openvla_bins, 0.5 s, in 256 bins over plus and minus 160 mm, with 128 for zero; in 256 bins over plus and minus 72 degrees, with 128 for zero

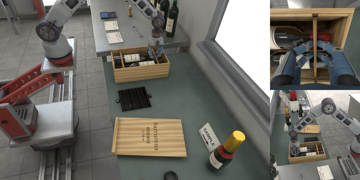R 132 -233 1244, 1 68 73, 98 -16 13, 6, tips 18 -10 146, 18 11 147, -18 11 147, -18 -11 147. Base. Camera 835, 1 -68 -73

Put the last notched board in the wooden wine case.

128 107 105 128 128 128 52 128 118 128 128 138 128 128 138 127 128 119 128 128 128 128
